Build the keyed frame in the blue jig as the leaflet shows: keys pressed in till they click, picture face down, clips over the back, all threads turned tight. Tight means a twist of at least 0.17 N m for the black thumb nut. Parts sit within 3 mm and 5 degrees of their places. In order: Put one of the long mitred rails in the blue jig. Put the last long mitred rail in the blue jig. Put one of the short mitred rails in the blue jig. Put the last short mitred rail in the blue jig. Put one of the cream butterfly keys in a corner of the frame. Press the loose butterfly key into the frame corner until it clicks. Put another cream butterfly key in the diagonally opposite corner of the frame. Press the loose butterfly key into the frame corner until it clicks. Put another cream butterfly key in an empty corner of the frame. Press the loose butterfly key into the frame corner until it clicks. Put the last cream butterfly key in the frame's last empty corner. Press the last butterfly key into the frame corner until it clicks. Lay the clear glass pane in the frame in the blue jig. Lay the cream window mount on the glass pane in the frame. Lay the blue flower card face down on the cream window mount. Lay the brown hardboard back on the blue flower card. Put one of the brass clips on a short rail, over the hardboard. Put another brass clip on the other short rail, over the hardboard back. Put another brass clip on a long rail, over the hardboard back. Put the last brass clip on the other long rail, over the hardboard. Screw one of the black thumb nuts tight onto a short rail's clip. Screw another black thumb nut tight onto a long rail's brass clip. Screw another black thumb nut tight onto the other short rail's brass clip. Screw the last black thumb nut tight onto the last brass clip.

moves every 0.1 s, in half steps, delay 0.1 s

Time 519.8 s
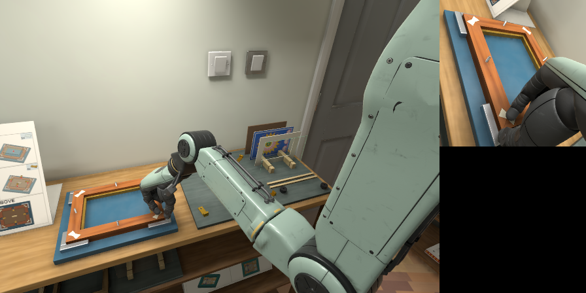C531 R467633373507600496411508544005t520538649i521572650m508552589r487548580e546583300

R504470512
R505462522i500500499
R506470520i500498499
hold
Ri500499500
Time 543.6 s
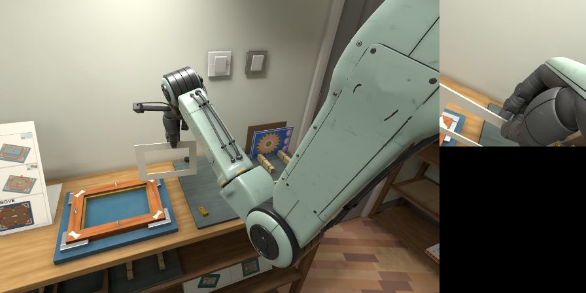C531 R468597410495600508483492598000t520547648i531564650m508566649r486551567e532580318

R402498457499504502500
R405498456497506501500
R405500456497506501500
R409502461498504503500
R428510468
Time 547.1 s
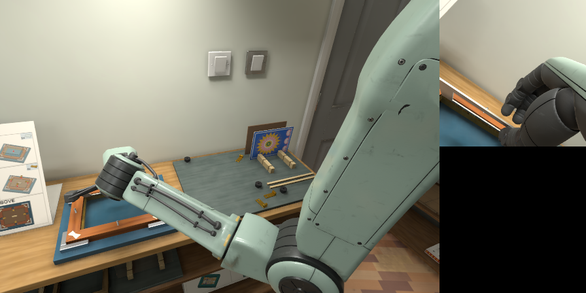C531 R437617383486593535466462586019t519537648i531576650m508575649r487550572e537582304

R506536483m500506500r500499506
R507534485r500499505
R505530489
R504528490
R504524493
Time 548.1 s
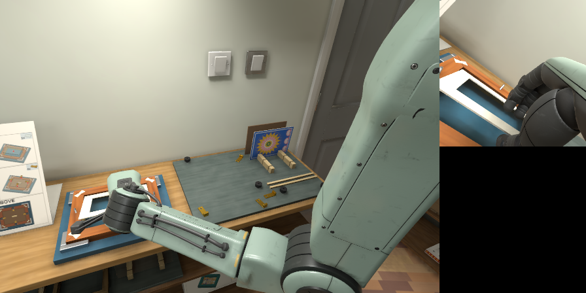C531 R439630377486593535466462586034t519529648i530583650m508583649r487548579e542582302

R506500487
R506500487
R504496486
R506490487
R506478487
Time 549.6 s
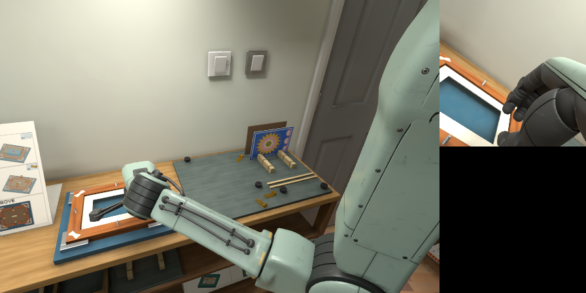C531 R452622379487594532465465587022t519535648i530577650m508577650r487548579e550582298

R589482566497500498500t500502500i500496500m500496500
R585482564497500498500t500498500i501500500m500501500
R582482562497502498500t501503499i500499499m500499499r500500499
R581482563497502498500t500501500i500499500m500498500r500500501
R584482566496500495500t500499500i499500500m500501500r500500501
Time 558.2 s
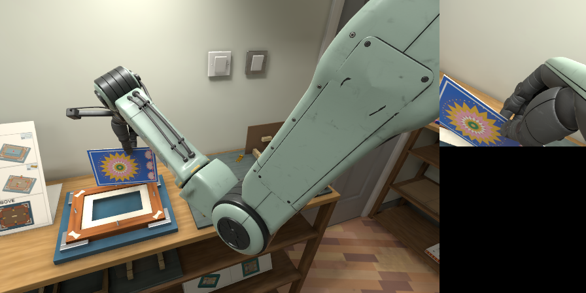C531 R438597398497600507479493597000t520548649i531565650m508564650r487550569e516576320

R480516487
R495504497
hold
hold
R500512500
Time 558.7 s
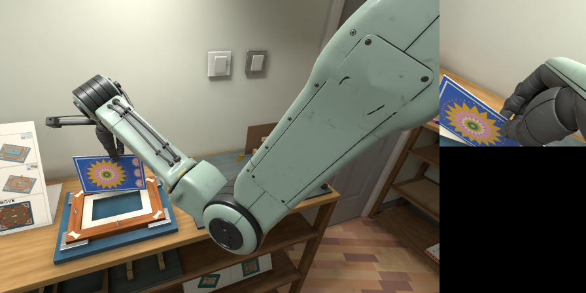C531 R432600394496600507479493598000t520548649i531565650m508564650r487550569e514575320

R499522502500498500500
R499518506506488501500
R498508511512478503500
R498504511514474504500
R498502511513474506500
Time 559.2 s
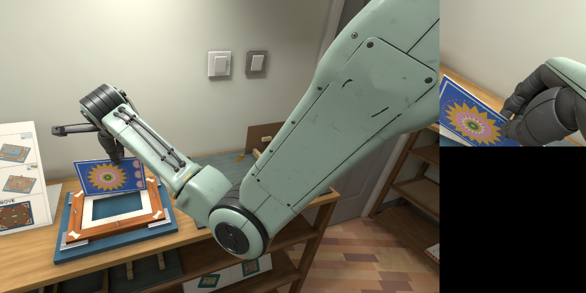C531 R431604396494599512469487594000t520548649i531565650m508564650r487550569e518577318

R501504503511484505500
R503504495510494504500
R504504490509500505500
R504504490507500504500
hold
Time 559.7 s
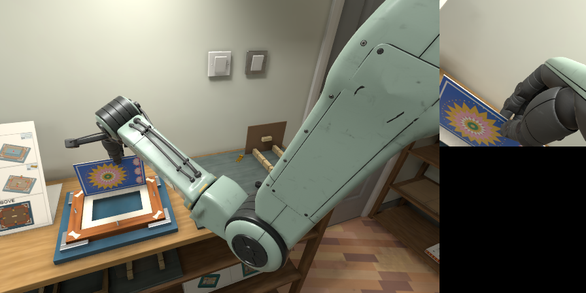C531 R432605396489597520460477589000t520548649i531565650m508564650r487550569e524579314

R501500498502500501500i499496498m500498499r500501500
hold
hold
R504510486511506502500t500503499i500498500m500499500
R509518470518510504500t500499500i500500501m500499500r500499500
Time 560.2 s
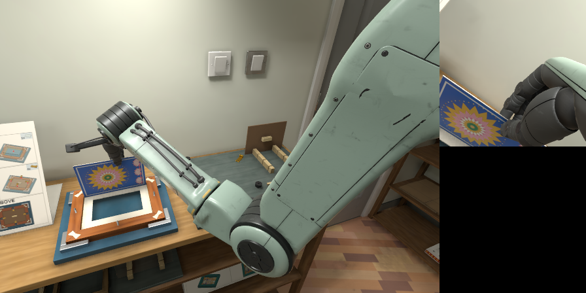C531 R432605396488597523461474588000t520548649i531564650m508564650r486551569e526580312

R513522463517506506500m500501500
R514524466511502505500t500499500i500501500
R512528470506502501500i500502499m500501500
R511530471t500499500m500502500
R511532474502500501500t500495500i500505500m500505500
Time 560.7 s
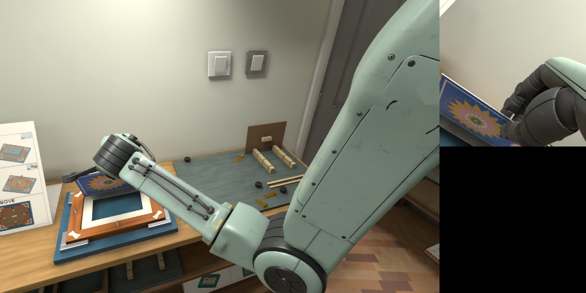C531 R435610388486593534466463586000t519546649i531565650m508565650r487550569e533582306

R511534474t500492499i500508500m500509499r500499505
R509536477t500490500i500511501m500510500r500499507
R507536481t500490500i500511500m500511500r500499507
R506534483t500491500i500509500m500509500r500499505
R506532487
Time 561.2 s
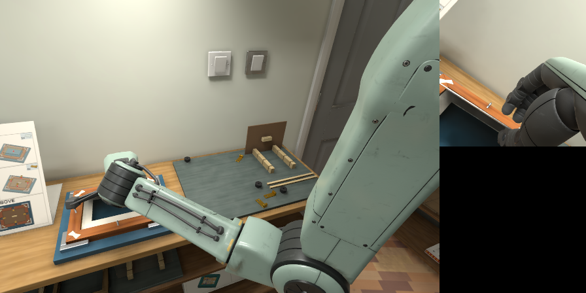C531 R437620381486593535466462586023t519535649i531578650m508577650r487549576e539582303

R505528491r500500502
R504526490
R504524490
R502522492
R502516492
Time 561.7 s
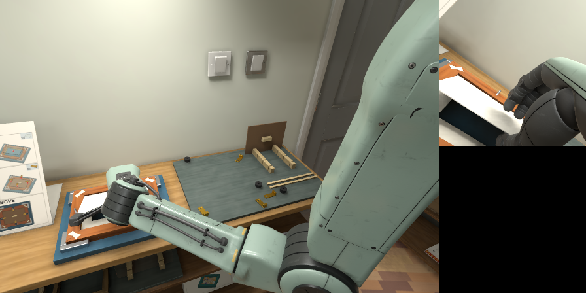C531 R439627378486593535466462586034t519529649i531583650m508583650r487549579e541582302

R505508489
R506502487
R505500489
R505500489
R506500487
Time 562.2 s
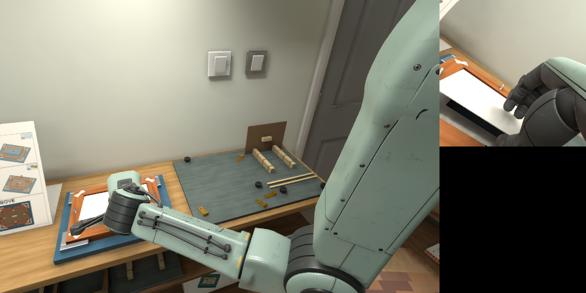C531 R440630375486593535466462586034t519529649i531583650m508583650r487549580e543582301

R506496487
R507490485
R506478487
R504468490
R501478494
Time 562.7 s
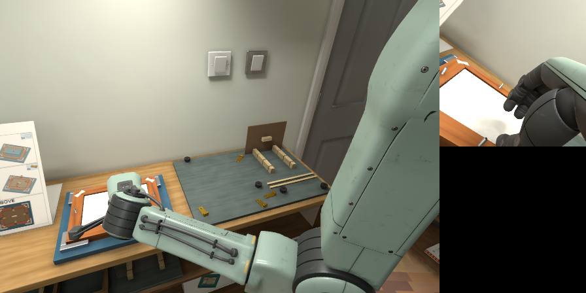C531 R441626371486593535466462586034t519529649i531583650m508583650r487549580e546583300

hold
hold
hold
R518494516498500499500t500502500i500498500m500498500
R541490537t500506500i500495500m500495500
R564488556497500498500t500509500i500492500m500492500
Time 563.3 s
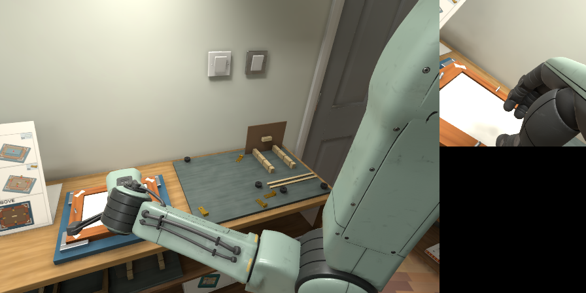C531 R443624372486593535466463586034t519530649i531582650m508582650r487549580e547583300

R579482570495500497500t500505500i500495500m500495500
R585480576494500499500t500504500i500495500m500495500
R583482574494500499500t500499500i500499500m500499500
R583482572495502497500t500504499i499498499m500498499r500500499
R580482572498502496500t500501500i500498500m500498500r500500501
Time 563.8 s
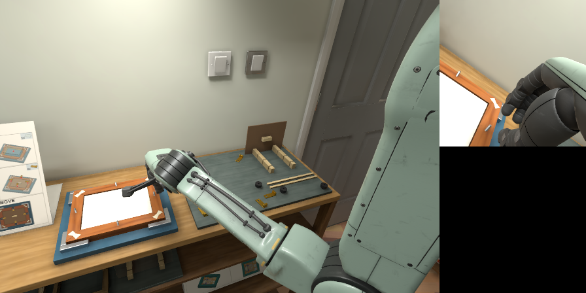C531 R466619392488595528465469588018t519537649i531574650m508574650r487549579e552582294

R582482573498500496500i500499500m500499500r500500501
R582482573495500497500t500503500i500498500m500498500r500500499
R583482574495502497500t500501500i500499500m500499500r500500499
R587482577495502497500t500502500
R590480579495500497500t500500501r500500501
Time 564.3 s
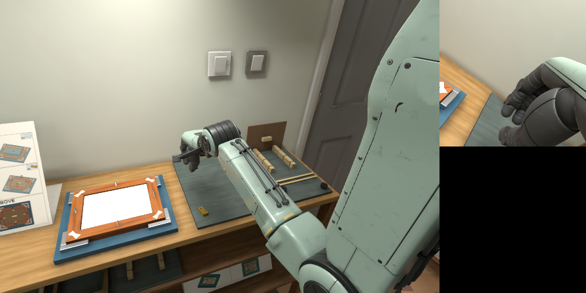C531 R486615410490596524464474590012t520540648i531572650m508572649r487549579e548583297

R593480582496500495500
R596480585496502495500
R596478585493502496500t500500499
R596478585493500496500
R596480585493500496500
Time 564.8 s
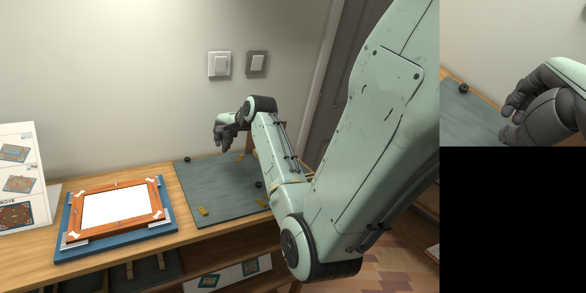C531 R512609432492598519464480591012t520540649i531572650m508572650r487549580e544582314

R596480585493502496500
R596478585495502497500
R596478585495500497500
R596478585495500497500
R596478585493502496500
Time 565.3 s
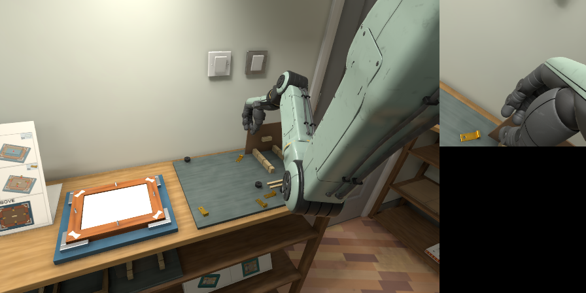C531 R539604456494599512463486592012t520540648i531572650m508572650r487549580e550574340

R593480582496502495500
R589484578496500495500
R571498560
R548510541499500497500
R521512520
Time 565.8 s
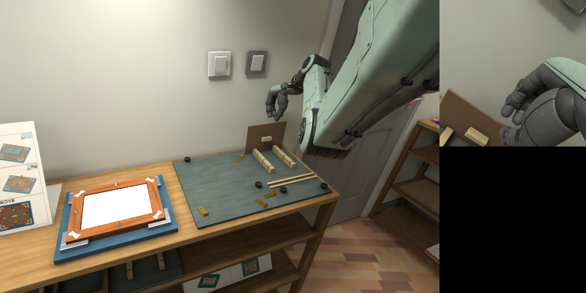C531 R564601478497600507463493593012t520540648i531572650m508572650r487549580e563557366

R504504505501502498500
R498502499
hold
hold
R497512505
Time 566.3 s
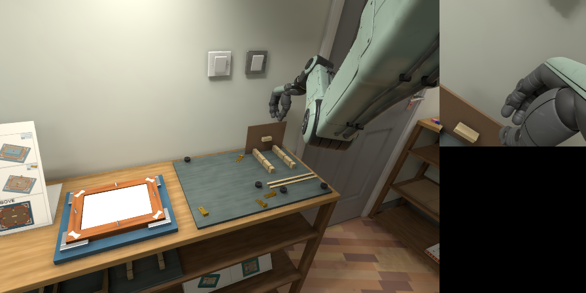C531 R566602479498600507463493593012t520540648i531572650m508572650r487549580e563556366

R495526511
R496532510
R497532505502500501500
R499528502
R500522500
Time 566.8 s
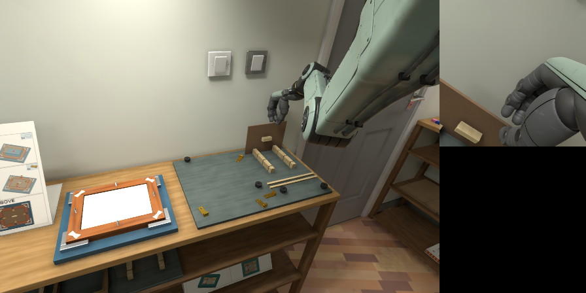C531 R565608481497600507463493593012t520540648i531572650m508572650r487549580e563555367

R500512500
hold
hold
hold
Rt500501500i500498500m500498500
Rt500504500i500495500m500495500
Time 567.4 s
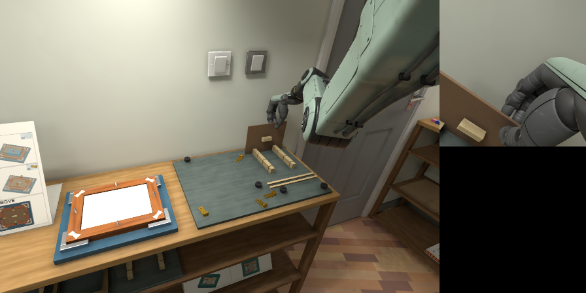C531 R565611481497600507463492593012t520540648i531572650m508572650r487549580e563555367

hold
Rt500503500i500495500m500495500
Rt500503500i500495500m500495500
Rt500503500i500495500m500495500
Rt500502499i500499499m500499499
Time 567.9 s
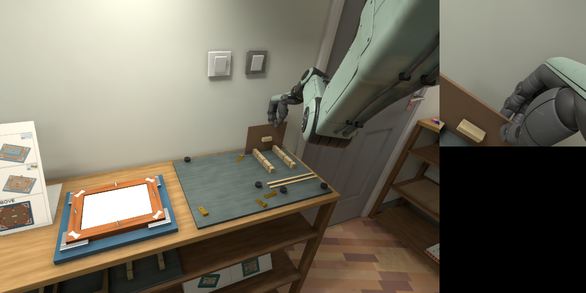C531 R565611481497600507463492593002t520544648i531565650m508565650r487549580e563555367

Rt501512496i498496498m499496497r500500497
Rt502521492i498492496m499492495r500500496
Rt503523490i497489495m499490494
R500494500t503523491i498488495m499489494r500500497
R500480500r500500497
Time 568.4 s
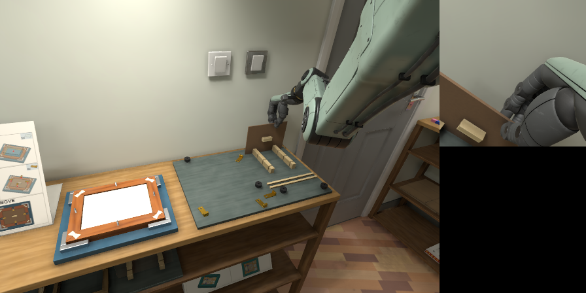C531 R565611481497600507463492593000t520547647i530564649m508564649r487549576e563555367

R500468500m499489495r500500497
R500462500r500501497
R498460499r500501497
R499462502
R500472500r500501497
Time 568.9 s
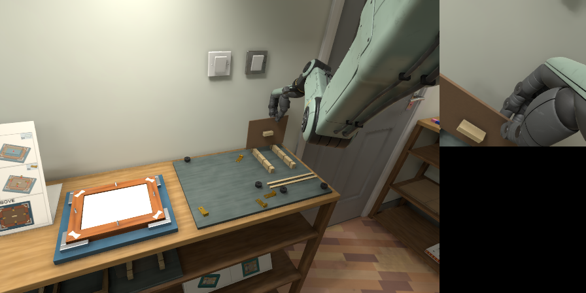C531 R565602481497600508463492593000t520547648i531564649m508564649r487550571e563555368

hold
hold
R500500500r500501498
hold
R491498495
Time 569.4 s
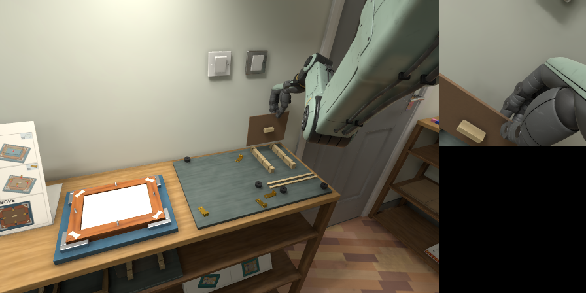C531 R565600481497600507463492593000t520547648i531564649m508564649r487551568e563555368

R475498480
R456498461500498500500
R435498446500496500500
R424498437499496502500
R419498434497496501500
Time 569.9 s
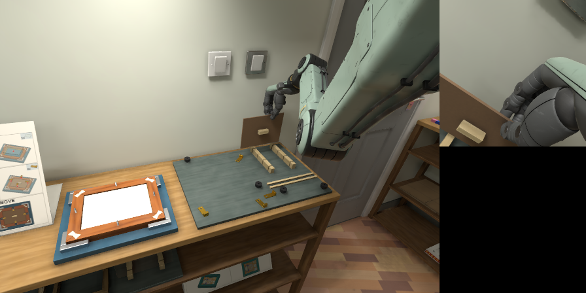C531 R556600474497600508462492592000t520547648i531564649m508564649r487551567e558562361

R418498431497496501500
R420498432500496500500
R419498434499496502500
R417498433497496501500
R417498433497494501500
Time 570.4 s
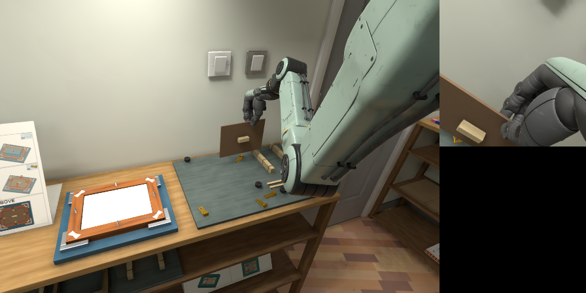C531 R532599453497600507459492591000t520547648i531564649m508564649r487551567e547574342

R420498432
R420498432499496502500
R419498434499496502500
R419498434499496502500
R420498432499496502500
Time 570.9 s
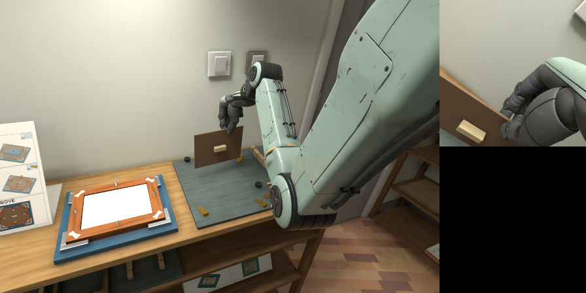C531 R512598437497600507456492589000t520547648i531564649m508564649r487551567e542578330

R420498432499494502500
R419498434
R419498434500496500500
R420498432497496501500
R419496434497496501500
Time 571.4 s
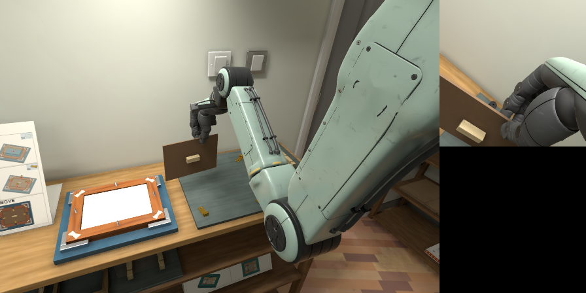C531 R489598418496600507452492588000t520547648i531564649m508564649r487551567e539581318

R420498435499494502500
R420498432
R420496432499496502500
R420498432499496502500
R419498434499496502500
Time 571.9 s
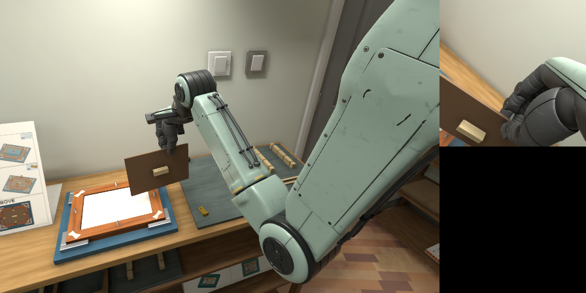C531 R467597399496600506449492586000t520547648i531564649m508564649r487551567e536581312

R420500435499496502500
R424504437499494502500
R432510442
R449516457
R469518474500498500500
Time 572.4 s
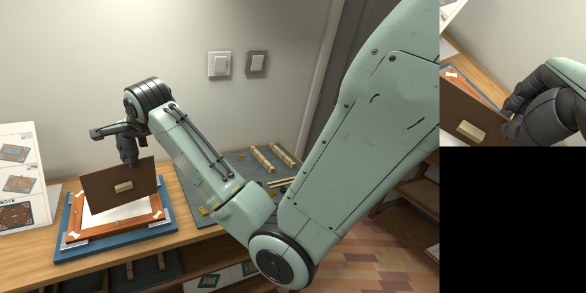C531 R446598382495600506446492584000t520547648i531564649m508564649r487551567e532581310

R487510490
hold
R502500501
hold
R500504500
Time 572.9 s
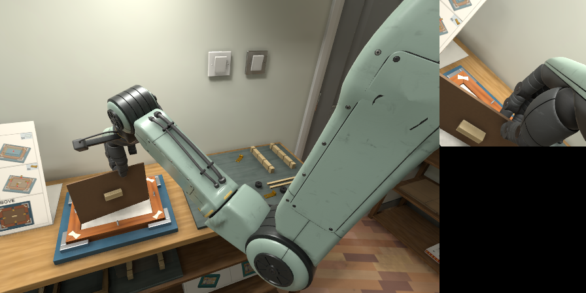C531 R442601379496600506446492584000t520547648i531564649m508564649r487551567e531581310

R500512500499500502500
R501518498496504500500
R504514493493516496500
R506506487490524494500
R507502485487526494500
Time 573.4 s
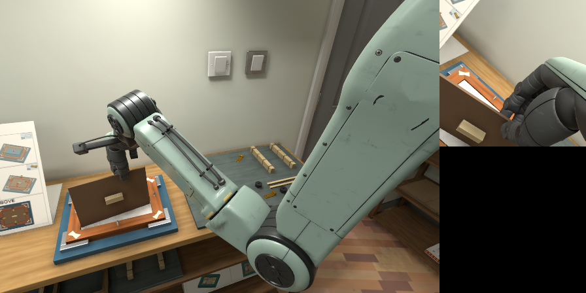C531 R442604378497600504450495586000t520547648i531564649m508564649r487551567e530581310

R505502489487522494500
R500502500490512494500
R498502508491504495500
R498502511492500498500
R498502508494498499500
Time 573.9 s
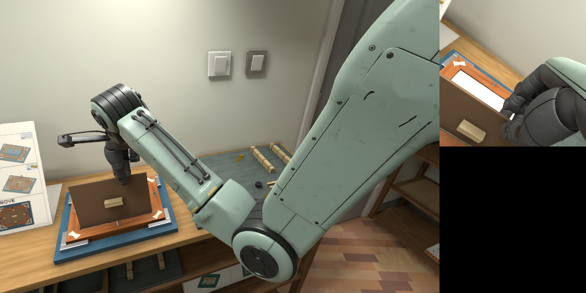C531 R443605376502600493464507593000t520547648i531564649m508564649r487551567e525579313

R498500503497500498500
R500500500498500499500
hold
hold
R496504510489500495500t502514495i498493497m499493496
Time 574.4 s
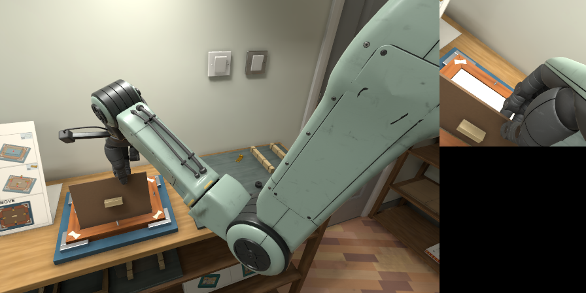C531 R443605377503599490464510593000t520547648i531564649m508564649r487551567e523579314

R492508521476500490500t500502499i500499499m500499499
R488512528471500487500t500499500i500501500m500501500
R487516529472498488500
R487520532479498492500i500501500m500501500
R488520530487500494500t500499500i500501500m500501500
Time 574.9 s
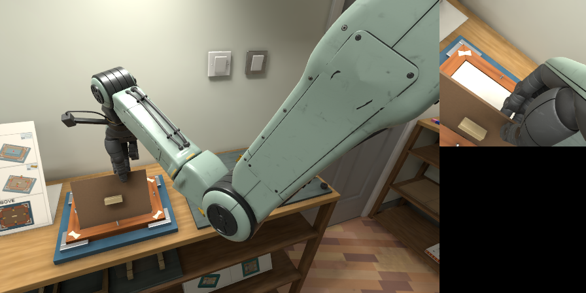C531 R440608382512594469465533588002t520544648i532565650m508565649r487551567e513574324

R491524527t500496500i500504500m500504500
R491528527500500500500t500491500i500510500m500511500r500498505
R490530524t500489500i499512500m500512500r500497507
R491530523t500488500i499512500m500512500r500498509
R493534519t500493500i499509500r500499507
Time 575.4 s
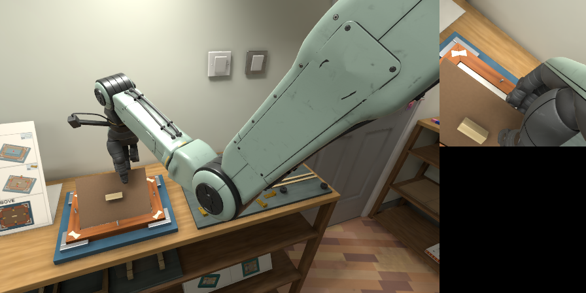C531 R437616389514593465466538586024t520534648i531577650m508577649r487549573e508570331

R493534515i500504500r500500505
R495530511
R496528510
R498526508t500500501r500500501
R498524508
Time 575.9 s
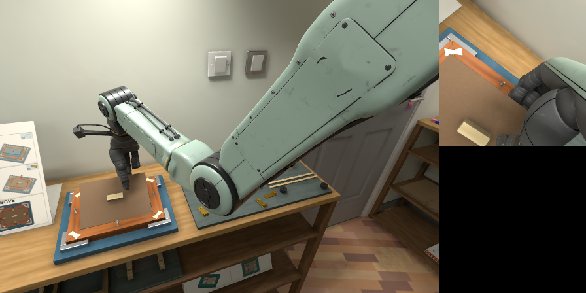C531 R436625393514593465466538586035t519529648i531583650m508583649r487548579e507569333

R499522506i500499500
R499518506
R496512510i500498501
R495506511
R495500511i499499500
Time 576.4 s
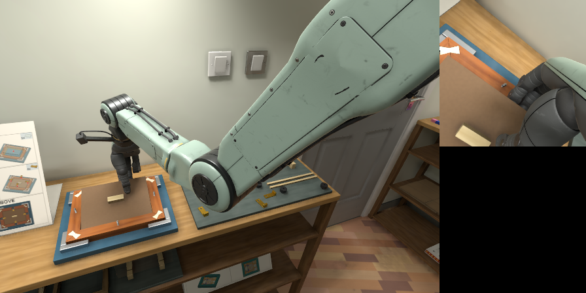C531 R435629395514593465466537586034t519529649i531583650m508583649r487548580e507568334

R495498511
R494498513
R494498513
R495496511
R494488513i501500500
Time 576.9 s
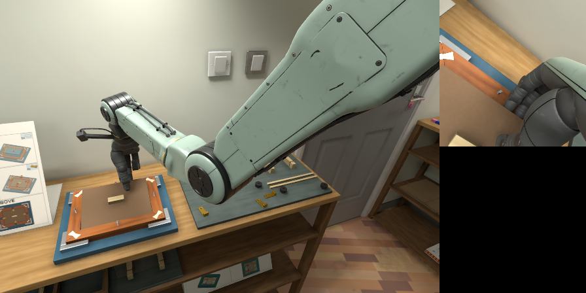C531 R434629399514593465466537586034t519529649i530582650m508583649r487548580e504566337

R495476511i501500500
R496468510
R499480506
hold
R500500500
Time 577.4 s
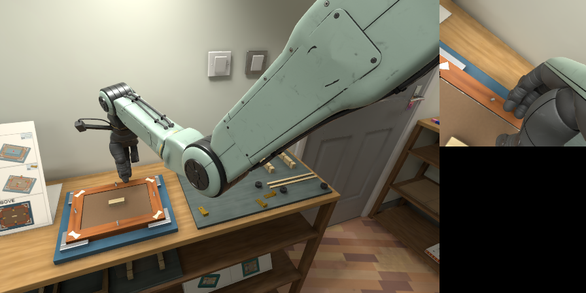C531 R433624401514593466466537586034t519529649i531582650m508583649r487548580e503564339

hold
Ri500501500
Rt500496501i499507502m499496498
Rt499483502i496520503m498481484
Rt500472501i496533500m499473465
Rt501469499i493529497m500478453
Rt501475497i493521496m502490461
